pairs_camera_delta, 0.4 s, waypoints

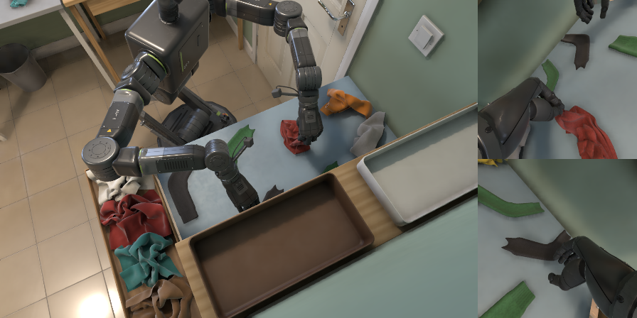R 25 129 963, 3 40 92, 66 68 -31, 30, tips 15 24 124, 21 70 125, 4 69 125, -12 70 122, -27 72 109. L 221 -74 1050, 3 40 92, -14 -91 40, 0, tips 12 -42 125, 20 -47 124, 4 -54 126, -13 -48 121, -27 -49 110. Base. Camera 1043, -3 -40 -92

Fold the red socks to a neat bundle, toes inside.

R: position x=+0 y=+0 z=+0 grip=+1 thumb thumb_x=+0 thumb_y=+0 thumb_z=+0 index index_x=+0 index_y=+0 index_z=+0 middle middle_x=+0 middle_y=+0 middle_z=+0 ring ring_x=+0 ring_y=+0 ring_z=+0 little little_x=+0 little_y=+0 little_z=+0 | L: position x=-5 y=-17 z=+1 rotation rx=+0.4 ry=+6.1 rz=+15.0 thumb thumb_x=+7 thumb_y=-32 thumb_z=-16 index index_x=-1 index_y=+16 index_z=-7 middle middle_x=+1 middle_y=+11 middle_z=-6 ring ring_x=+0 ring_y=+0 ring_z=+0 little little_x=+0 little_y=+0 little_z=+0
